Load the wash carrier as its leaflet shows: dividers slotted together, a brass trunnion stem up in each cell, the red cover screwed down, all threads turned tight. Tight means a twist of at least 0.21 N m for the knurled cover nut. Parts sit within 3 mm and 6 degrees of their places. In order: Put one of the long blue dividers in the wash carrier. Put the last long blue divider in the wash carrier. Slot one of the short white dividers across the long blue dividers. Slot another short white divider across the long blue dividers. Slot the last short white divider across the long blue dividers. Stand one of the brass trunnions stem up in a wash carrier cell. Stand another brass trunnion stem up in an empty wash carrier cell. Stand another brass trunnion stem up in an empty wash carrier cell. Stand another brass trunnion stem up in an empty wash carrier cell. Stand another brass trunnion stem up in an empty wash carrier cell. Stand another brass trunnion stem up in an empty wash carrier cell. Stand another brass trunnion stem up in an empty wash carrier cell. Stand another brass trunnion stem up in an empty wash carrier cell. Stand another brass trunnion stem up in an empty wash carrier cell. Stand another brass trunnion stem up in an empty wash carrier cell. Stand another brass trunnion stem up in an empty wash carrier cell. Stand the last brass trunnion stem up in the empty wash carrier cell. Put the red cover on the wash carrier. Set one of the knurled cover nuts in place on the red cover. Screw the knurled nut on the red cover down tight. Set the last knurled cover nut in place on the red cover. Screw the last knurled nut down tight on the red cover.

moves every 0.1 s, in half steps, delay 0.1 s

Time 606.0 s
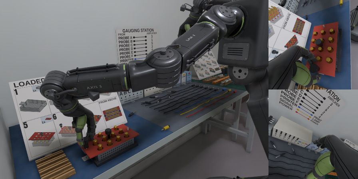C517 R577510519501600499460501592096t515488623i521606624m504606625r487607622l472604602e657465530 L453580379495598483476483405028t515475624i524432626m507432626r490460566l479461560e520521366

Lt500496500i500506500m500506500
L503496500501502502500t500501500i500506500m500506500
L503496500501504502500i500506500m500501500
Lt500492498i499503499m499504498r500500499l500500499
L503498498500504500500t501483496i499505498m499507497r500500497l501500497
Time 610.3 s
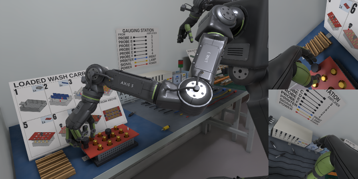C517 R577510519501600499460501592096t515488623i521606624m504606625r487607622l472604602e657465529 L453581379512598514569482570036t516479624i524428626m507428626r490460566l479461559e537544368

L506498498499386498500
L506498501499416498500e457498547
L506496501499462498500
hold
L503498498500500497500
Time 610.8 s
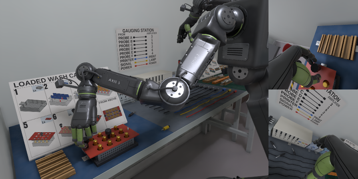C517 R577511519501600499460501592096t515488623i521606624m504606625r487607622l472604602e657465530 L453580379500598518507482598036t516479624i524428626m507428626r490460566l479461559e529545377

hold
Lt499499500i500502500m500502500
Lt499495500i500506500m500506500
L502498499500502500500
L500498497t500495500i500506500m500506500
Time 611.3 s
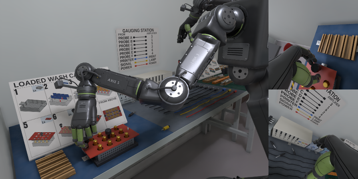C517 R577510519501600499460501592096t515488623i521606624m504606625r487607622l472604602e657465530 L453580379502598518507482598030t515476624i524432626m507432626r490460566l479461559e528545377

L502498499500502500500t500496500i500501499m500502499
L501498502500504500500t500498500
Lt501493498i500505499m499505498r500500499
Lt501486496i499510498m499509497r500500497l500500498
L503496500501502502500t502484496i499511498m499510497l501500497
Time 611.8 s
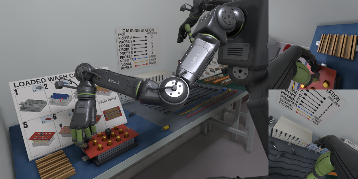C517 R577510519501600499460501592096t515488623i521606624m504606625r487607622l472604602e657465530 L453581379502598518509482598023t515472624i524434625m506434625r490460565l479461559e528544377

L503496500501510502500t501484495r500500497
L501496502500524500500t502482494i498511497m500510496r500500497l501499497
L500496500500552500500r500500497
L500498500502584499500r500500497l500500498
L501496502502604499500r500500497l500500498e543486443
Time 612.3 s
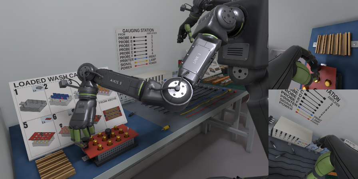C517 R577510519501600499460501592096t515488623i521606624m504606625r487607622l472604602e657465530 L453581379508598516538482591021t515472624i524435626m506435625r491460560l479460555e534544371

L500496503501610502500
L500496503501610502500t501482495r500499498l500499498
L502496503503610500500
L502496503502610499500
L502496503500610500500m500509497r499499499l500499499
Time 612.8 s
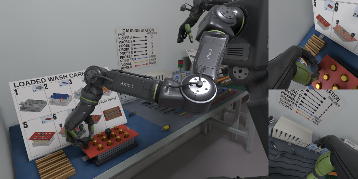C517 R577510519501600499460501592096t515488623i521606624m504606625r487607622l472604602e657465529 L453581379518598502597482513021t515472624i524435626m506436625r491460557l479460552e542538359

L505496504501608502500
L505496504501606502500
L506496501500608500500t501482494r500498499l500499499
L506496501502610499500
L506496501502610499500
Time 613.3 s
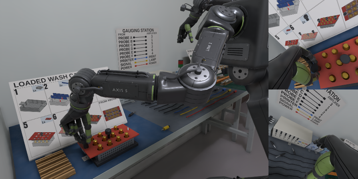C517 R577510519501600499460501592096t515488623i521606624m504606625r487607622l472604602e657465530 L453581379510598486562483423021t515472624i524435626m506435625r490458556l478458551e534530358

L506496501500610500500
L507496500500610500500
L507496500500612500500
L506496498498612501500
L506496498498612501500
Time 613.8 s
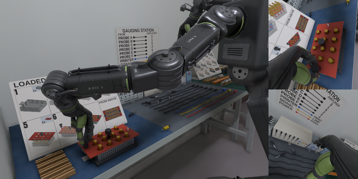C517 R577510519501600499460501592096t515488623i521606624m504606625r487607622l472604602e657465530 L453581379493599485464483408021t515472624i524436625m506436625r490457556l478458551e516520370

L505496497500610500500
L505494497500610500500
L505494497500586500500
L503494498500542500500
hold
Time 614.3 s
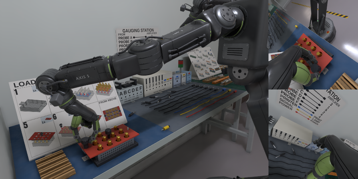C517 R577511519501600499460501592096t515488623i521606624m504606625r487607622l472604602e657465530 L453581379483598496406483471021t515472624i524435626m506436625r490457556l478458551e509514378

hold
hold
Lt500491498i499505499m500505499
L503496500500498503500t501500500i500500501m500501500
L503496500500496503500t500502500i500498500m500498500
L504496499498494501500t500504500i500496500m500496500
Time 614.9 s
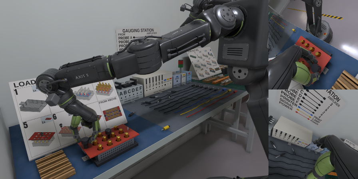C517 R577510519501600499460501592096t515488623i521606624m504606625r487607622l472604602e657465530 L453580379483598496406482471025t515473624i524434627m506434626r490457556l478458551e509514378

L504498499498480501500t500506500i500493499m500493499r500501502l500501501
L504500502498462501500r500503503l501503503
L506500501500432500500t500503500i500497499m500497499r500502506l500502504
L504498502501404502500r500501504l501502506e526516464
L506498501500392500500i500501500r500500503
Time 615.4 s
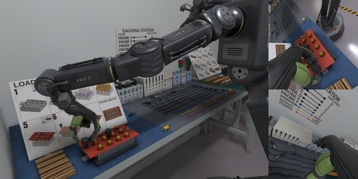C517 R577511519501600499460501592096t515488623i521606624m504606625r487607622l472604602e657465530 L452581379487598488432482429036t515479624i524428625m506428625r490460561l478460555e512517374

L503496500500390500500r500500502l501500504
L500496500498390501500r500500502l500500502
L500496500498390501500r500500502l500500502
L502498499501390502500r500500502e567536456
L502498499501390502500r500500502
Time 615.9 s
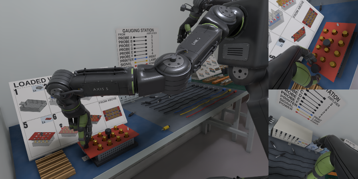C517 R577510519501600499460501592096t515488623i521606624m504606625r487607622l472604602e657465530 L453581379504598483527483405036t515479624i524428625m506428625r490460564l479461559e529527361

L500496497500390500500r500500502
L500498500500390500500e549544493
L500498500500390500500
L500498500500390500500e528538512
L502498499500390500500
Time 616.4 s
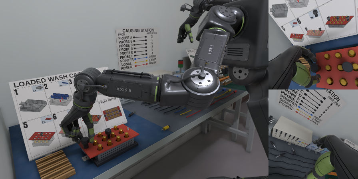C517 R577510519501600499460501592096t515488623i521606624m504606625r487607622l472604602e657465529 L453581379517598495595482475036t515479624i524428625m506428625r490460566l479461560e541537358

L502500499500390500500
L502498499498390501500
L503498498499390498500
L504498499499390498500e462512539
L504500499499388498500
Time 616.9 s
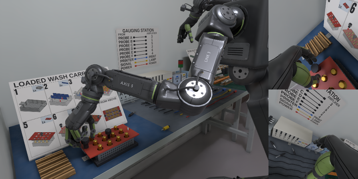C517 R577510519501600499460501592096t515488623i521606624m504606625r487607622l472604602e657465530 L453581379513598512576482562036t515479624i524428625m506428625r490460566l479461560e540543365

L505498497499390498500
L504498499499398498500e449500556
L506498501499436498500
L506496501500478497500
hold
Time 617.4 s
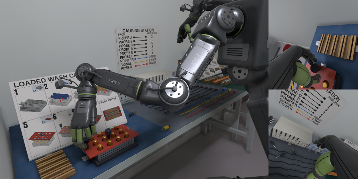C517 R577511519501600499460501592096t515488623i521606624m504606625r487607622l472604602e657465529 L453581379501598518507482598036t515479624i524428625m506428625r490460566l479461560e528545378

hold
hold
L502498499
Lt500496500i500505500m500504500
L500498497498502501500
Lt500496500i500505500m500504500
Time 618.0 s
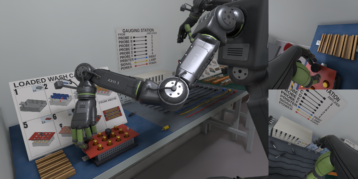C517 R577510519501600499460501592096t515488623i521606624m504606625r487607622l472604602e657465529 L453581379502598518507482598032t515477624i524430625m506430625r490460566l479461560e528545377

L502496499500502500500t500496500i500505500m500504500
L503496500500502500500i500505500m500504500
L503496500500502500500t500497500i500501500m500504500
L503498500500504500500t501500500i499502499m500500501
Lt501493498i499506498m500503498r500500499l500500499
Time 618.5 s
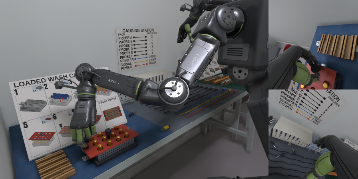C517 R577510519501600499460501592096t515488623i521606624m504606625r487607622l472604602e657465529 L453581378502598517509483598024t515473624i524434626m506434625r490460566l479461560e528545377

L503498500501508502500t501486496i499509497m500506497r500500497l501500497
L503498500501520502500i499509498
L500496500500548500500r500500497
L500498500500582500500t500488497r500500497l501500497
L500498500501604502500e545486442
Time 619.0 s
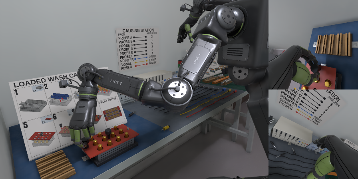C517 R577511519501600499460501592096t515488623i521606624m504606625r487607622l472604602e657465529 L453581379507598516536483591022t515472624i524436625m506435625r490460563l479461557e534545371

L501496502501608502500t501487497m500506498r500500497
L501496502500610500500t501485496i498509497m500507498r500500497l500500498
L501498502502610499500t501483495i498510497m499508497l500500498
L501498502503610500500t502482495i498511497r500499497
L504496502501606502500l500499499
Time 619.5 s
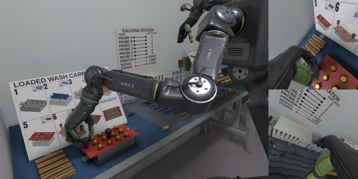C517 R577510519501600499460501592096t515488623i521606624m504606625r487607622l472604602e657465529 L453581379517598504595482525021t515472624i524436625m506435625r491460559l479461553e541540360

L504496502501604502500l500499499
L503496500500604500500
L503496500500606500500t501483494r499499499l500499499
L504498502502610499500
L506498501502610499500
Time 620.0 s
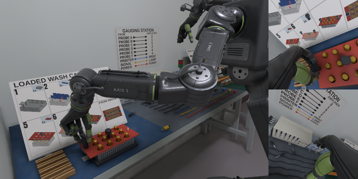C517 R577510519501600499460501592096t515488623i521606624m504606625r487607622l472604602e657465529 L453581379512599488572483433021t516471624i524435626m505435624r490459557l479460552e537531357

L506496501500610500500t499482495r500498499l500499499
L504496499500612500500
L504496499500612500500
L506496498500612500500
L506496498499610498500
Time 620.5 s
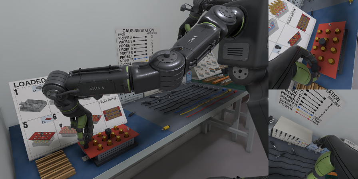C517 R577510519501600499460501592096t515488623i521606624m504606625r487607622l472604602e657465530 L453581379493599485468483407021t516471624i524436626m505436624r490457556l478458551e516520369

L503496498499610498500
L503496498498610501500
L505496497498594501500
L503496498499552498500
hold
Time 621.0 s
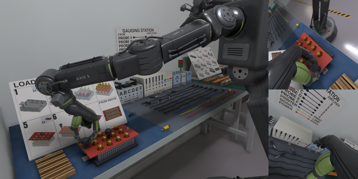C517 R577510519501600499460501592096t515488623i521606624m504606625r487607622l472604602e657465529 L453581379483598495408482466021t515471624i524435626m505435624r490457556l478458551e509515378

L504496499
Lt499484494i498512496
hold
Lt499490497i499507498m500505499
Lt500498500i500501500m500501500
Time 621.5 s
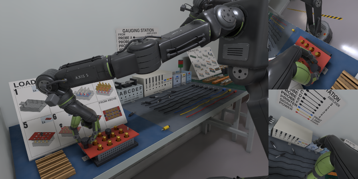C517 R577510519501600499460501592096t515488623i521606624m504606625r487607622l472604602e657465529 L453581379483599496405483472021t514471624i524435626m505435625r490457556l478458551e508514379

L503496500498498501500t501501500i500498500m500498500
L503496500498496501500t501503500i500496500m500496500
L506496501500490500500t500506500i500492500m500494500r500501501l500501501
L506498501500476500500t500506500i499493499m500494500r500501502l501503503
L507500500500454500500i499496499m501497500r500502506l500501504
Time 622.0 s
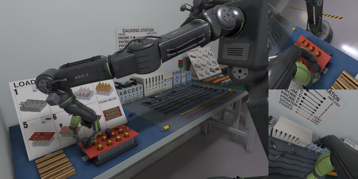C517 R577511519501600499460501592096t515488623i521606624m504606625r487607622l472604602e657465530 L452581379484599495407483467032t515476624i524429626m505429625r490457556l478459551e508515379

L506498501501420502500i500500499m501500500r500501504l500501503
L506496501498396501500i500502500r500501507l500500506e534518454
L504496499500386500500r500501505l501501504
L502496499501386502500l501500504
L500498500500384500500r500500502
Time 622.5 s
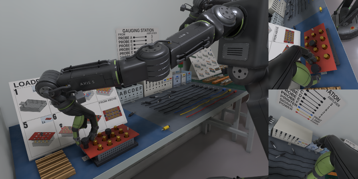C517 R577510519501600499460501592096t515488623i521606624m504606625r487607622l472604602e657465530 L453581379493599485465483408036t515479624i524428625m506428625r490460565l479461558e519522367

L500496500500386500500l500500501
L500496500498386501500e569534456
L500498500498388501500
L502498499501390502500e556538482
L502498499501394502500
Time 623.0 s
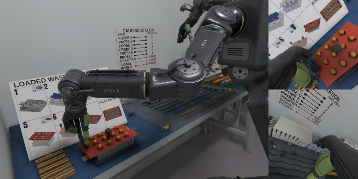C517 R577510519501600499460501592096t515488623i521606624m504606625r487607622l472604602e657465530 L453581379511598486564483425035t515479624i524428625m506428625r490459566l479461559e537532357

L500498500500396500500
L500498500500396500500
L502498499500392500500
L503500498500386500500
L502498499500386500500
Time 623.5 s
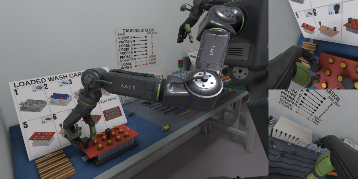C517 R577510519501600499460501592096t515488623i521606624m504606625r487607622l472604602e657465529 L453581379517598503597483515035t515479624i524428625m506428625r490459566l479461559e542539360

L503498498500386500500
L503498498499384498500
L504498499499384498500
L504498499499384498500
L506498501499390498500e443498565
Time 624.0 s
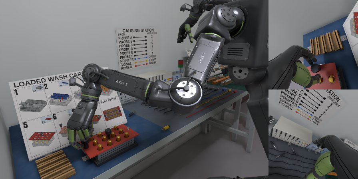C517 R577510519501600499460501592096t515488623i521606624m504606625r487607622l472604602e657465529 L453581379505598517532482593035t515479624i524428625m506428625r490459566l479461559e531545375

L506496501499430498500
L504496499499474498500
hold
hold
L503498498500502497500t500496500i500504500m500504500
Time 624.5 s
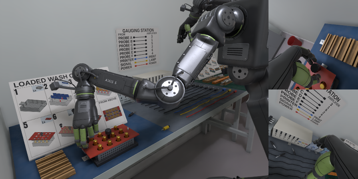C517 R577510519501600499460501592096t515488623i521606624m504606625r487607622l472604602e657465530 L453581379498598517490483598035t515479624i524428625m506428625r490459566l479461559e526545380

hold
L502496499502502499500i500504500m500505500
Lt500497500i500504500m500505500
L504498499500502500500t500497500i500504500m500505500
L504498499500504500500i500504500m499500500
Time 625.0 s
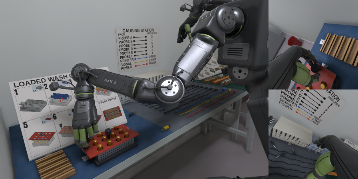C517 R577511519501600499460501592096t515488623i521606624m504606625r487607622l472604602e657465530 L453581378499598518491482598026t515474624i524433625m506434625r490459566l479461559e526544380

L503498500t500501500i500501500m500501500
L503498500501504502500t500493499i499503499m500504499r500500499l500500499
L501498502501514502500t501486496i499507498m500508497r500500497l501500497
L501498502500532500500t501484496i499508498m500508497
L500498500500564500500t501485496i499509498m500508497r500500497
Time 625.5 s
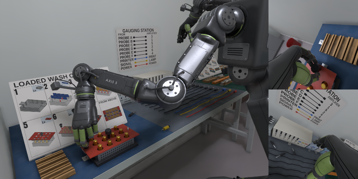C517 R577510519501600499460501592096t515488623i521606624m504606625r487607622l472604602e657465530 L453581379500598518497482598023t516472624i523434625m506435625r490459565l479461558e527545379

L500498500502594499500t501485495i499509497m500509496r500500497l501500498
L500498500503608500500t501484495i499509497l500500498e547488438
L501498502501610502500r500500497l500500498
L502496503501610502500m499508497r500500497l500500498
L501496504500610500500
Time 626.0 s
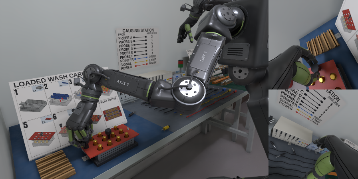C517 R577510519501600499460501592096t515488623i521606624m504606625r487607622l472604602e657465530 L453581378515598510578482559021t516472624i524435625m507436625r491460560l479461554e540541363

L502496503500612500500r500499497l500499498
L503496505503610500500
L505496504503608500500
L505496504503606500500m500509497r499499499l500499499
L505496504500604500500
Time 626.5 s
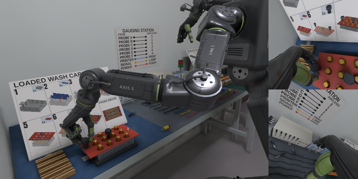C517 R577510519501600499460501592096t515488623i521606624m504606625r487607622l472604602e657465530 L453581379516598492591483462021t516471623i524434625m506435625r491459557l479460552e540534356

L507496503500606500500
L507496503502608499500t500485496r500499499l500499499
L508496501502610499500
L507496500500612500500
L507496500500612500500
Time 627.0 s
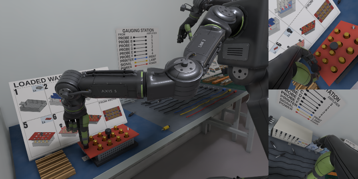C517 R577510519501600499460501592096t515488623i521606624m504606625r487607622l472604602e657465530 L453581379501599483516483403021t515472624i524435625m505436625r490458556l478458551e526525362

L507496500499610498500
L506496498500610500500
L507496495500610500500t502483495
L507496495498608501500
L505494497500572500500
